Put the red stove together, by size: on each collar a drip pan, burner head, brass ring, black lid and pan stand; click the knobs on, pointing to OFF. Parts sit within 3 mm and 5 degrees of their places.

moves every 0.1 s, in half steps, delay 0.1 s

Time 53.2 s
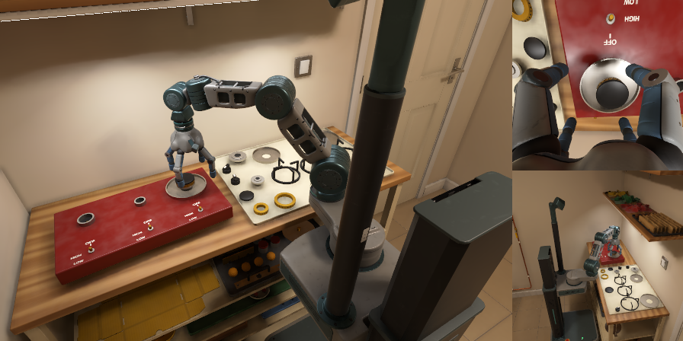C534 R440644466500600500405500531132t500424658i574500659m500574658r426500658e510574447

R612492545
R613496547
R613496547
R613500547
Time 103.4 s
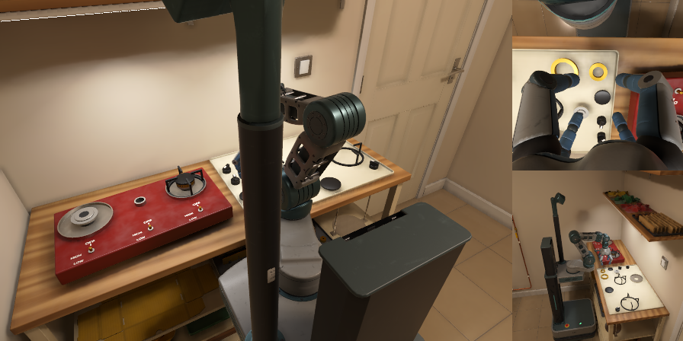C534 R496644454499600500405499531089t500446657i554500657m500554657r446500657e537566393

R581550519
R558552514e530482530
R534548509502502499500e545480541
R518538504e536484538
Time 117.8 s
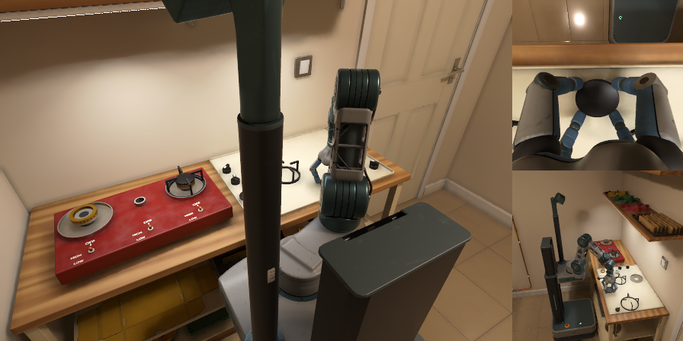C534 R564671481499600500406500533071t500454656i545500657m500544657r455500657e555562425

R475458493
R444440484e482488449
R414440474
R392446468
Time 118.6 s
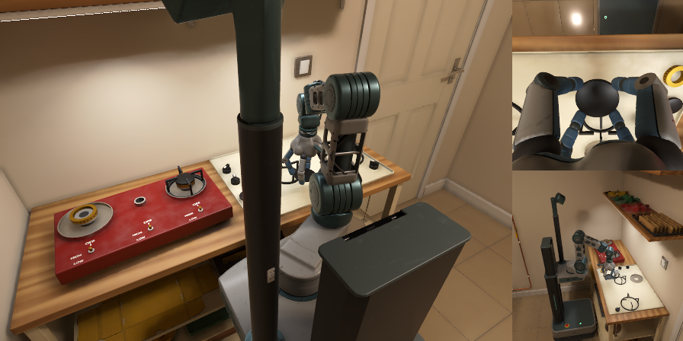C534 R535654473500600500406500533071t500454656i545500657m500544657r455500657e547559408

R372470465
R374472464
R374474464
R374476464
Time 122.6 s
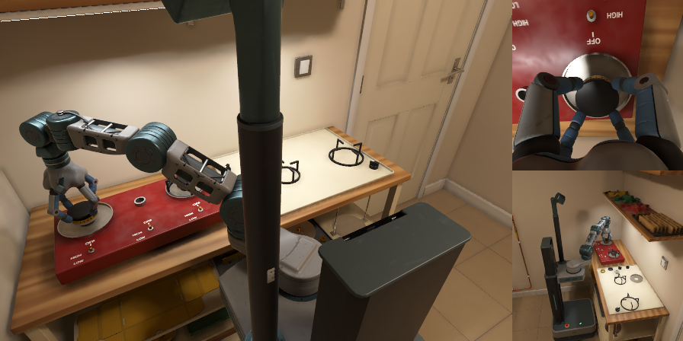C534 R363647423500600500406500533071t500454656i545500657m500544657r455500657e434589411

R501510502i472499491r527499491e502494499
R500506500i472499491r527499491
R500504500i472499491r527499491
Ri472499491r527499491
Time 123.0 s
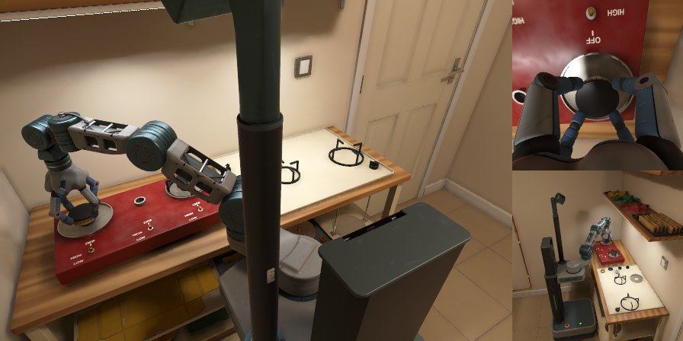C534 R363649424500600500406500533070t500454656i545500657m500544657r455500657e435588411

Ri472499491r527499491
Ri472499491r527499491
Rt500514497i478499494m500477493r522499494
Rt500505499i491500498m500491498r509500498
Rt500499500i501500500m500501500r499500500
R500500500t500497500i503500500m500503500r497500500
Rt500496500i505500500m500505500r495500500
Rt500492500i508500500m500509500r492500500
Rt500494500
Rt500497500m500505500
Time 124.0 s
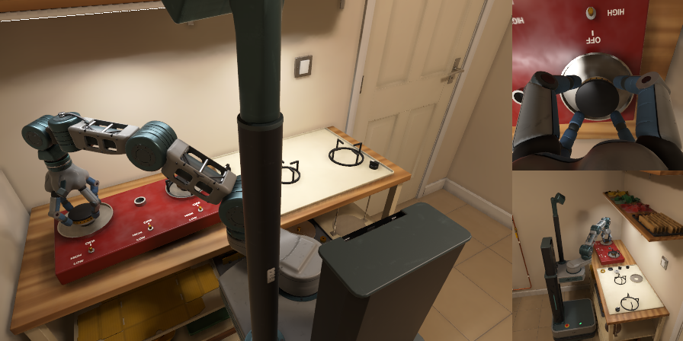C534 R363649424500600500406500533082t500449657i550500657m500550657r450500657e434588411

R507490502500502500500t500491500i510500500m500510500r490500500
R519476509500504500500t500480501i520500501m500520501r480500501
R543466521500506500500t500470500i530500500m500531500r469500500
R573470535500508500500t500475500i526500500m500526500r474500500
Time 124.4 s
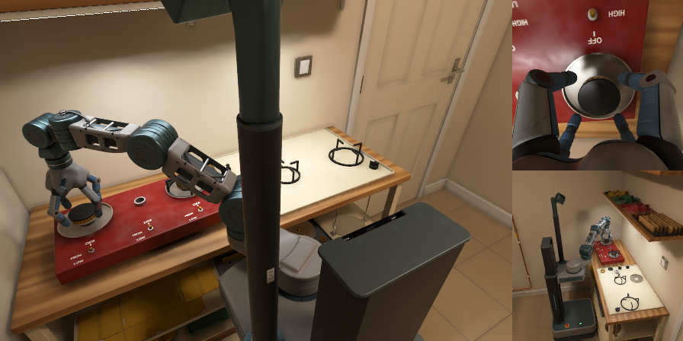C534 R365647424500600500406500534106t500437657i562500658m500562658r438500657e436586411

R599476546500510500500
R614482553500510500500
R618486555499510498500
R618490555499510498500
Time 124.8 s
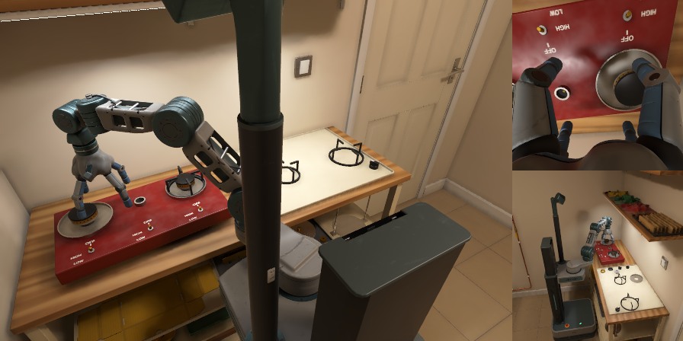C534 R383642433499600500409499541156t500412657i587500658m500587658r413500657e454573417

R618492555499512498500
R619492554499512498500
R618492555499512498500
R618494555499512498500
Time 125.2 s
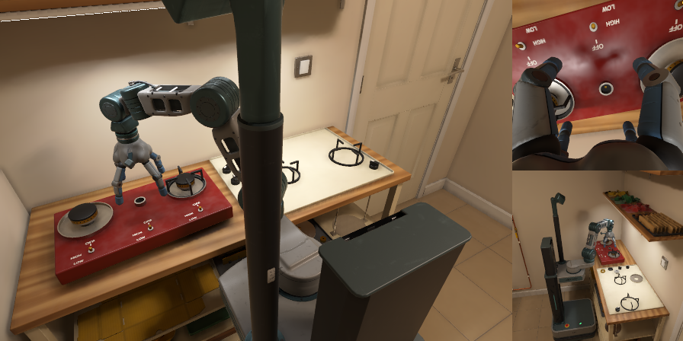C534 R408640445499600500412499548157t500412657i588500658m500588658r412500657e477565421

R618496555500512497500
R618496555500512497500
R616496556499514498500
R618498555499514498500
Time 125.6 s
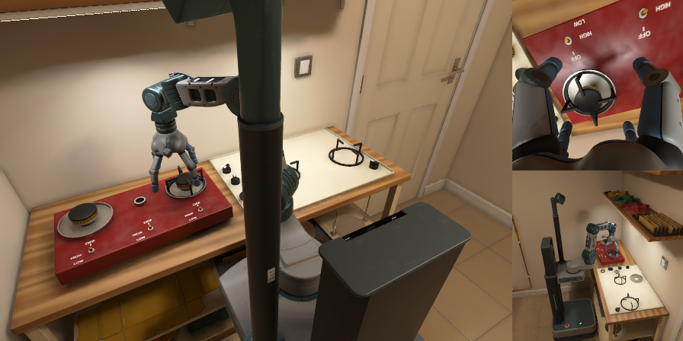C534 R433639456499600500417499555157t500412657i588500658m500588658r412500657e496561422

R618498555499514498500
R618498555500514497500e569498499
R616500556500514497500
R618500555499514498500
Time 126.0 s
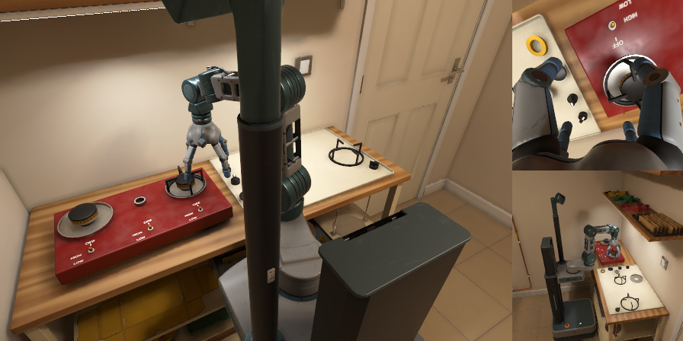C534 R457638468499600500423500563157t500412657i588500658m500588658r412500657e512560422

R616500553500514500500
R616502553502514499500
R616502556502514499500
R616502556499514498500
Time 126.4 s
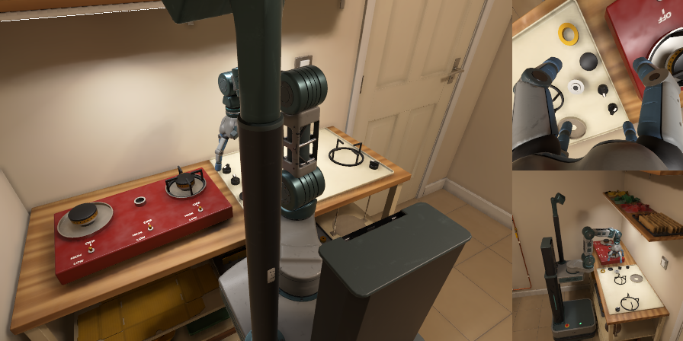C534 R482639479499600500429499571157t500412657i588500658m500588658r412500657e523560421

R618504555499514498500
R618504555502514499500
R616504556502514499500
R616504556502514499500
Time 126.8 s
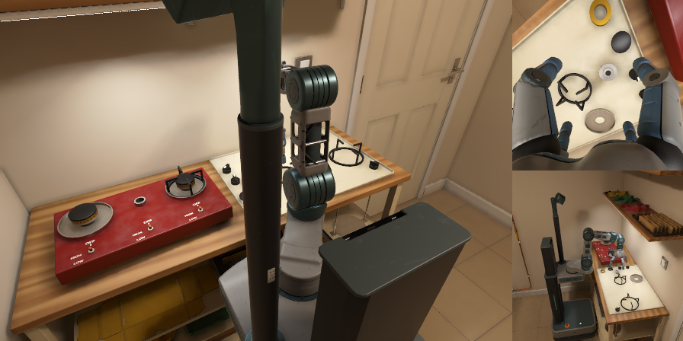C534 R507639491499600499437500577157t500412657i588500658m500588658r412500657e529560424

R615506554502514499500
R616508553502514499500
R616508553502512499500
R616510556502512499500
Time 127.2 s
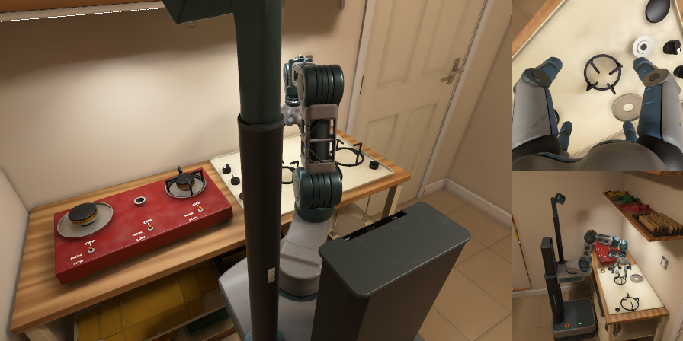C534 R531641502499600500445500583157t500412657i588500658m500588658r412500657e536561432

R616512556502512499500
R616514556502512499500
R615514554502512499500
R613518556502510499500
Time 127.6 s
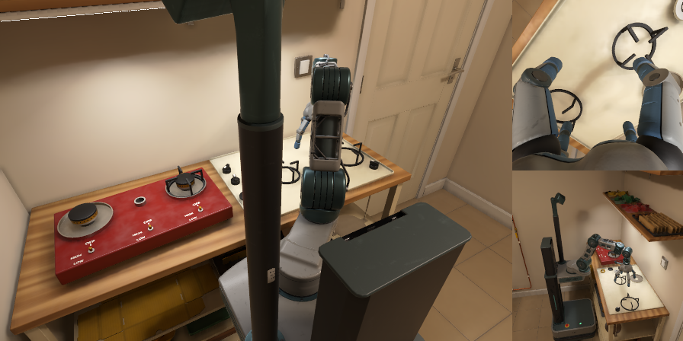C534 R556643514499600499452500588157t500412657i588500658m500588658r412500657e545567444

R609522554502510499500
R602524551502510499500
R588526545502510499500
R566528536502508499500
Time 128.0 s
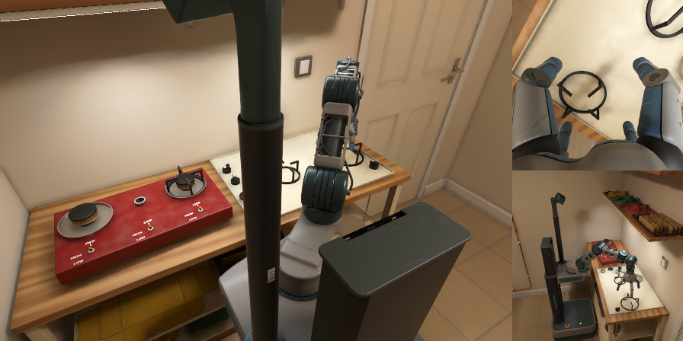C534 R577647524499600499458500591157t500412657i588500658m500588658r412500657e557578457

R547530527502506499500
R527528517
R513522510
hold
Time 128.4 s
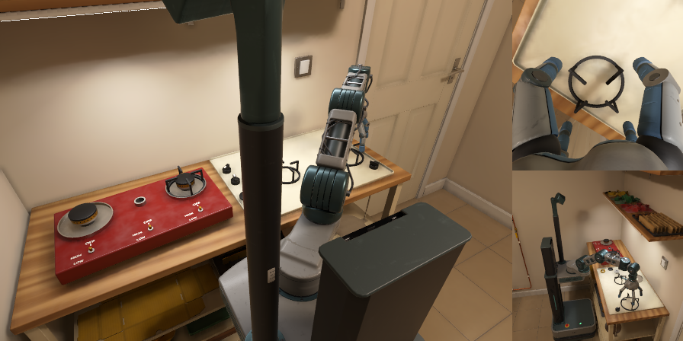C534 R591653530499600499463500593157t500412657i588500658m500588658r412500657e563589464

hold
hold
R500500500
hold
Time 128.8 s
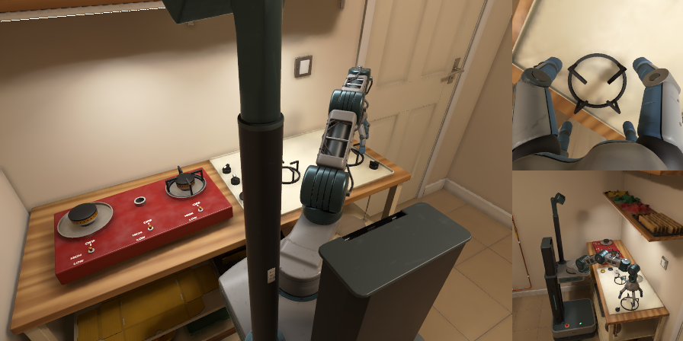C534 R591655531500600500463500593157t500412657i588500658m500588658r412500657e563589464

R499508498
R499526498
R500538497
R502542499
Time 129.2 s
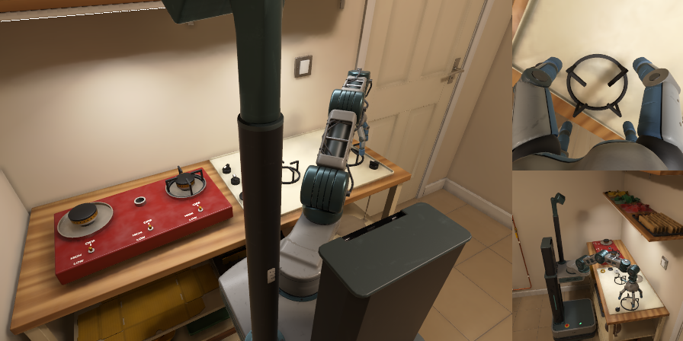C534 R591658531500600500463500593157t500412657i588500658m500588658r412500657e563589464

R500536500t500504501i495500501m500495501r505500501
R498528501t500516504i476500505m500476505r524500505
R499518498t500506501i492500502m500491502r509500502
R499510498t500516502i474500503m500475503r525500503
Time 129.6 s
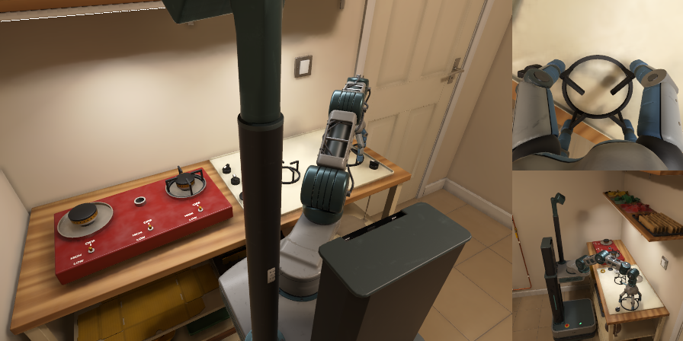C534 R591665531500600500463500593144t500417659i582500659m500581659r419500659e564590465

Rt500530502i453500500m500454500r547500500
Rt500548498i427500489m500428489r572500489
R500510500t500550497i424500486m500424486r576500486
Ri424500486r576500485
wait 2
R492488496
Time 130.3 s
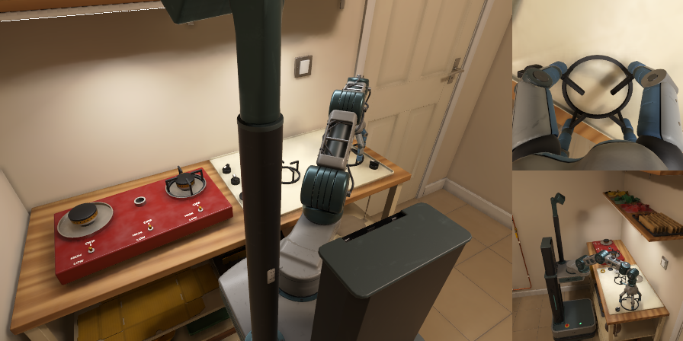C534 R591665530500600501463499593139t500421658i579500659m500579659r421500659e564590464

R477466489e490474483
R448446476e472446466
R421438461e457428452
R400444455500498500500e444426444
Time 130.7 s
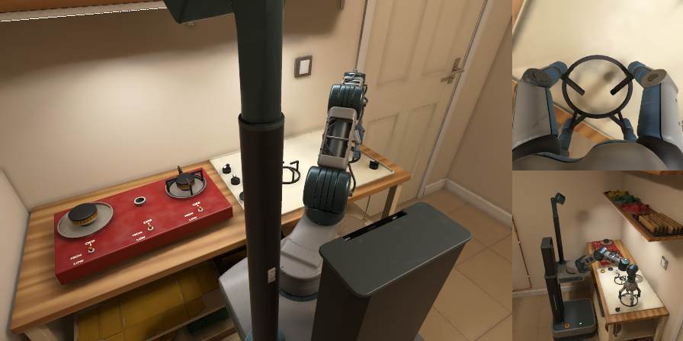C534 R584658527500600500463500593139t500421658i579500659m500579659r421500659e561584461

R392454451e442434441
R388460446e443444440
R388462446497498500500e446454440
R386466447
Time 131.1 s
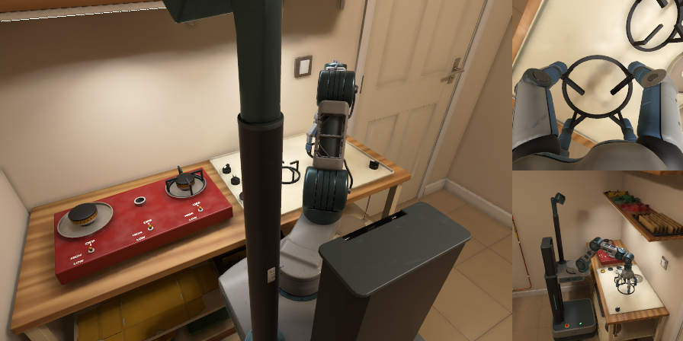C534 R562648516500600501462500592139t500421658i579500659m500579659r421500659e549570448

R385468448498496501500
R385470448
R385472446
R384474447498498501500
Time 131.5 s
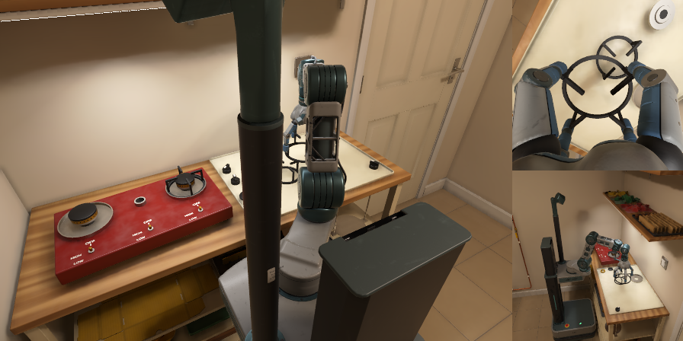C534 R538642505500600500460500592139t500421658i579500659m500579659r421500659e539563436

R384474447
R384476447498498501500
R386478447498498501500
R385478448500496500500
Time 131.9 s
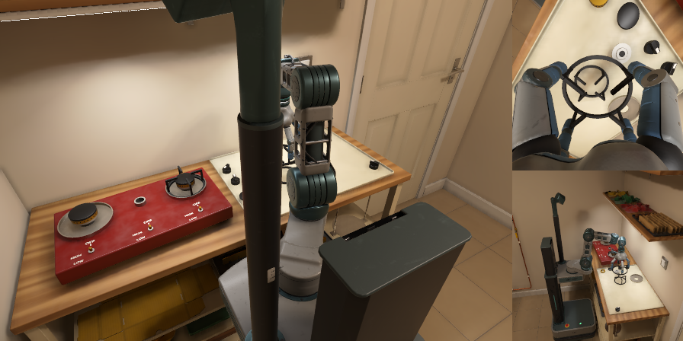C534 R514638494500600500459500591139t500421658i579500659m500579659r421500659e531560426

R384478447
R384480447498498501500e475500483
R385482446498498501500
R386482447
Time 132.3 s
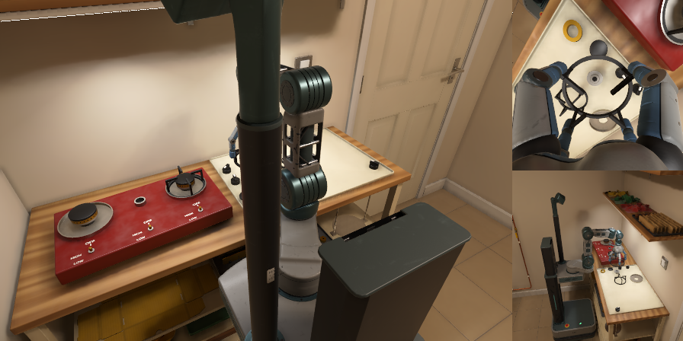C534 R490634483501600500458500591139t500421658i579500659m500579659r421500659e524559420

R384484447498496501500
R384484447
R386486447
R385486448501498502500
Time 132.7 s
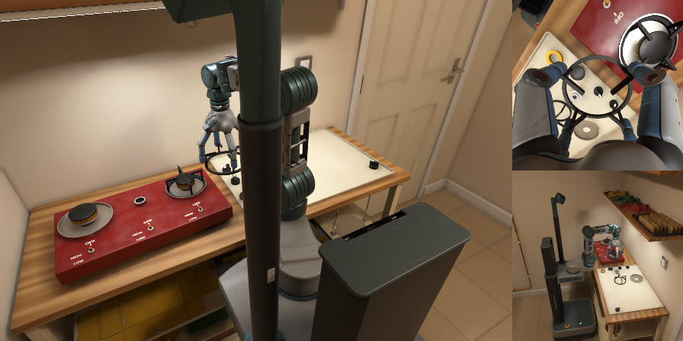C534 R466631472501600500456500590139t500421658i579500659m500579659r421500659e516559419

R384488447
R385490446498496501500
R386492447
R386492447
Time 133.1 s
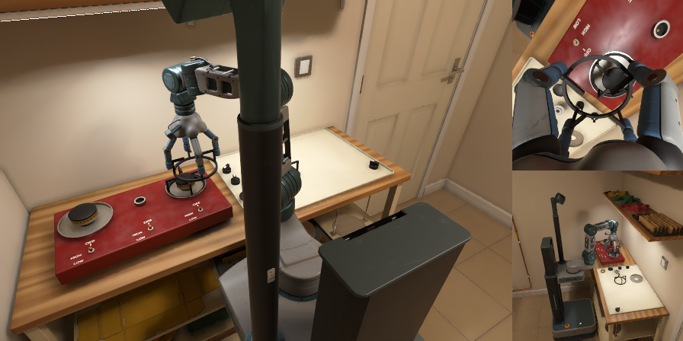C534 R444629462501600500455500589139t500421658i579500659m500579659r421500659e503560420

R385492446501498502500
R385494446
R385498446501498502500
R386500447
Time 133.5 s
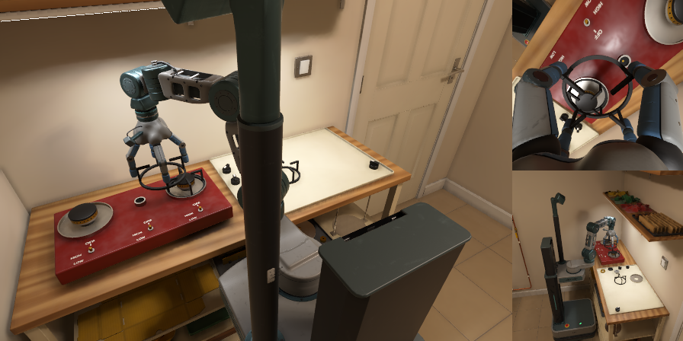C534 R417627449501600500454500589139t500421658i579500659m500579659r421500659e485562420

R385502448501496502500
R385504446
R385508446e400544486
R386514447t500550497i425501486r575501486e398552483
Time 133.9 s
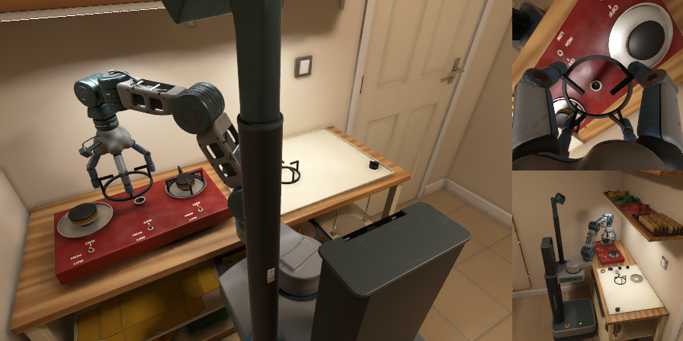C534 R393628438501600500453500588139t500421658i579500659m500579659r421500659e464567417

R390520449498498501500i425501486r575501486e397560474
R398528453i425501486r575501486e401564471
R412538458501498502500i425501486r575501486e417562475
R438544474i425501486r575501486e445546479
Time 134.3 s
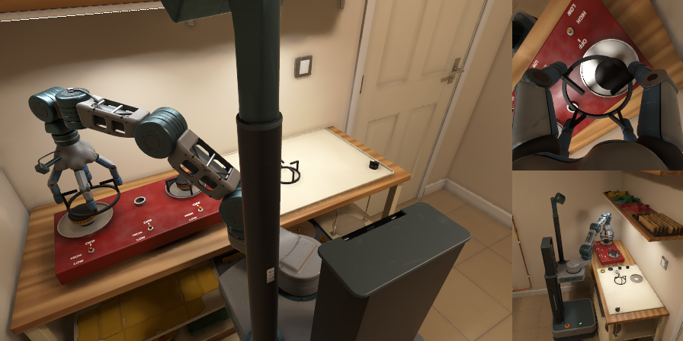C534 R371634427501600499452501588139t500421658i579500659m500579659r421500659e442580412

R461546484i425501486r575501486e468528484
R481540494i425501486r575501486e487512492
R494530499i425501486r575501486e500508503
R502514503i425501486r575501486
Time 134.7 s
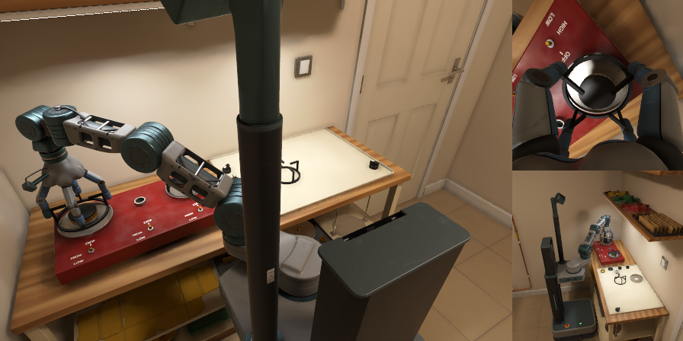C534 R363643424501600500452500588139t500421658i579500659m500579659r421500659e433587408

Ri425501486r575501486
Ri425502486r575502486
Ri425502486r575502486
Ri425502486r575502486
R500498500i425502486r575502486
R500498500500498500500i425502486r575502486
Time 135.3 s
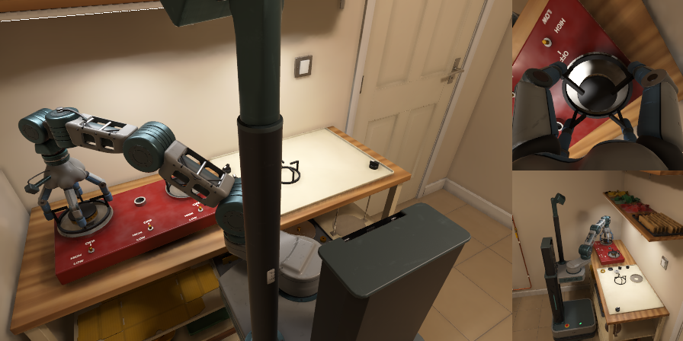C534 R364645424500600500452500588139t500421658i579500659m500579659r421500659e434587409

Ri425502486r575502486
R503498500i425502486r575502486
R503502500i425502486r575502486
R502508499i425502486r575502486
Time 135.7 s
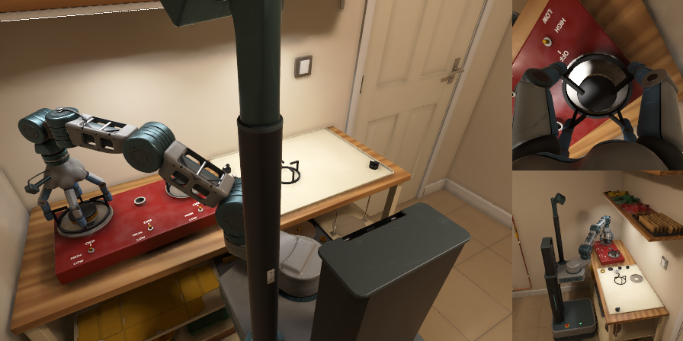C534 R363645424500600500451500587139t500421658i579500659m500579659r421500659e434588409

R500510500i425502486r575502486
R500510500i425502486r575502486
R502510499i425502486r575502486
R502510499i425502486r575502486
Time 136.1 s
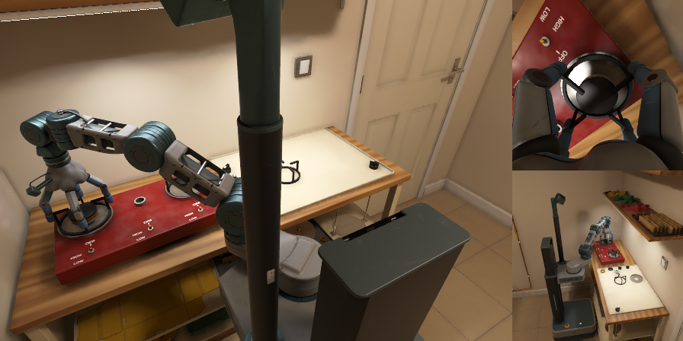C534 R364647424500600500451500587139t500421658i579500659m500579659r421500659e434587409

R500508500i425502486r575502486
R500508500i425502486r575502486
Ri425502486r575502486
R503502500i425502486r575502486
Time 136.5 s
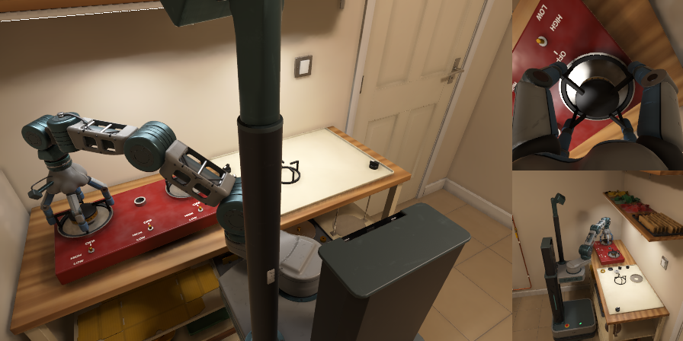C534 R363649424500600500451500587139t500421658i579500659m500579659r421500659e434587410

Ri425502486r575502486
Ri425502486r575502486
Ri425502486r575502486
R500502500t500526502i460501501m500460501r540501501
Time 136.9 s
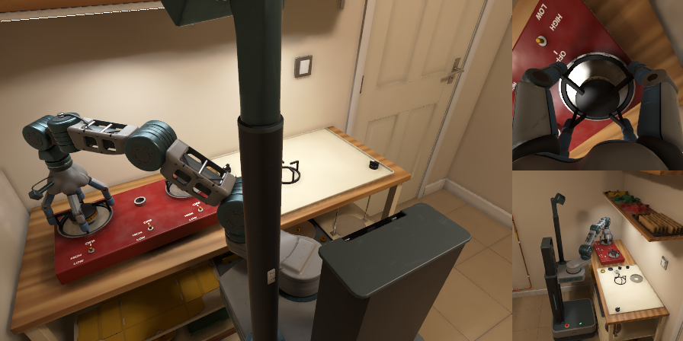C534 R364649424500600500451500587139t500421658i579500659m500579659r421500659e435587409

R500500500t500499500i501500500m500499500r501500500
Rt500498500i502500500m500502500r498500500
Rt500496500i503500500m500504500r496500500
Ri502500501m500503501r497500501
hold
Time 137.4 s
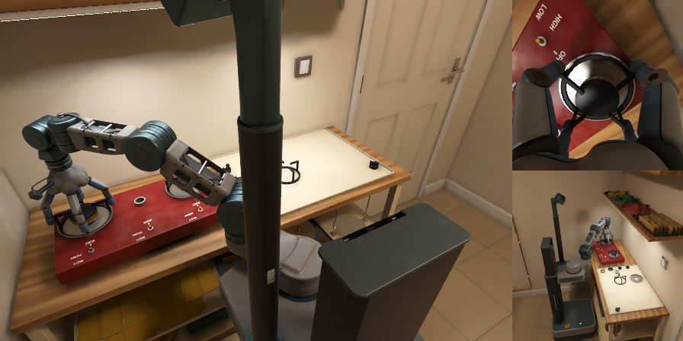C534 R364649424500600500451500587147t500417658i584500659m500583659r417500658e434587410

hold
R500474500i500500501
R504450502500498500500
R518444514500496500500t500498501i499500500
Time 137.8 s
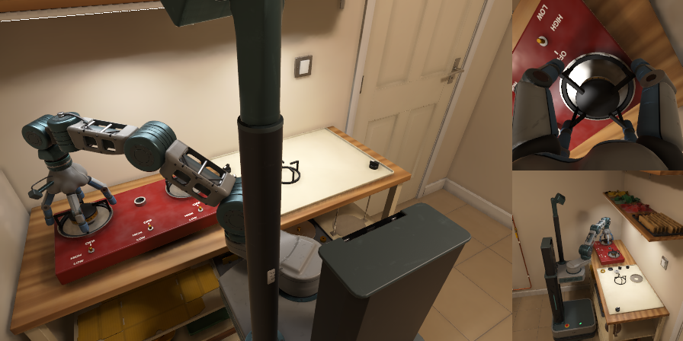C534 R364649424500600500451500587150t500415658i585500659m500585659r415500659e434587410

R540454530500494500500t500504499i500500498m500500498r501500498
R565468554500494500500t500503499i494500498m500494498r507500498e561448525
R587480567500492500500t500505499i493500498m500493498
R597490575500492500500t500504500i498500499m500498499r503500499
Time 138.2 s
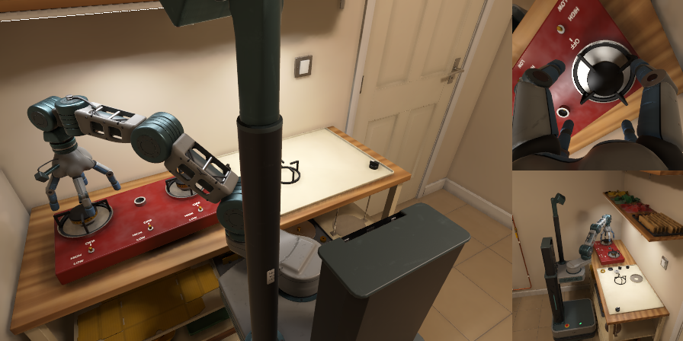C534 R371638430500600500447500585146t500418658i583500659m500583659r417500658e441581412

R600494578500492500500t500504500i497500499m500498499r502500499
R600496578499492498500t500510502i486500502m500485502r515500502
R600498578499490498500t500501500i498500500m500498500r501500500
R600502578499490498500
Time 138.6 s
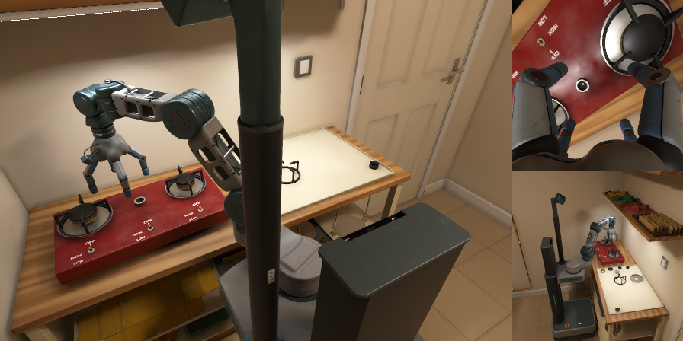C534 R392636446499600500443500582133t500424658i576500658m500576658r424500658e459571420

R600502578502490499500
R600504578502490499500
R600504578499490498500
R598506579499490498500
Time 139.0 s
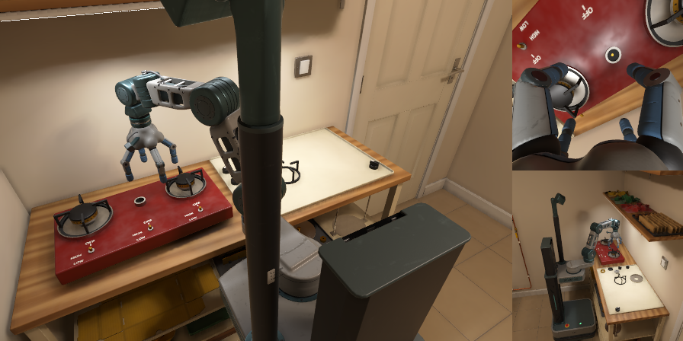C534 R413637462499600500436499577135t500423658i577500658m500577658r423500658e475566425

R598508579500490500500
R599508576502490499500
R600508578502488499500
R598510579500488500500
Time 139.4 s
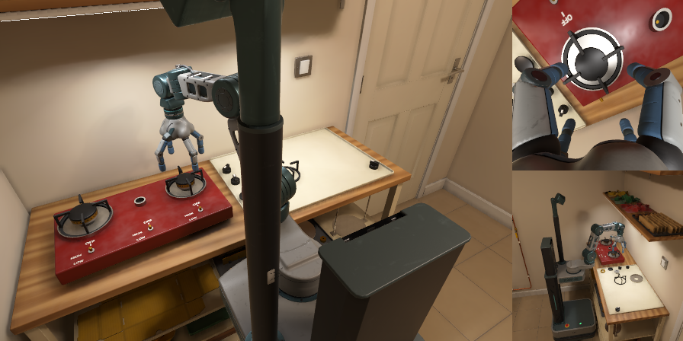C534 R433638479500600500430500572135t500423658i577500658m500577658r423500657e487565431

R598512579500490500500
R600514578500490500500
R599514576502490499500
R597516577502490499500
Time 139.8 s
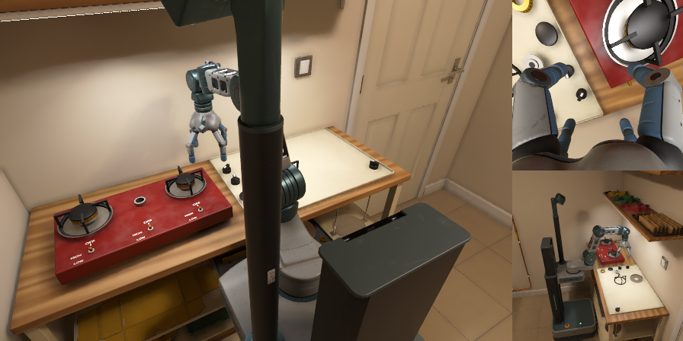C534 R452641493499600500425500566135t500423658i577500658m500577658r423500657e497565438

R597518578502490499500
R597520577500490500500
R597522575500490500500
R596526576502490499500
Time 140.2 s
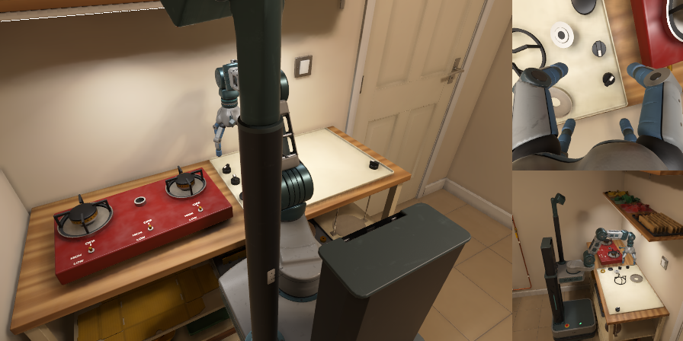C534 R472644510500600500420500560135t500423658i577500658m500577658r423500657e504568447

R593530575502492499500
R586532569502492499500
R577536560500492500500
R560536548502494499500
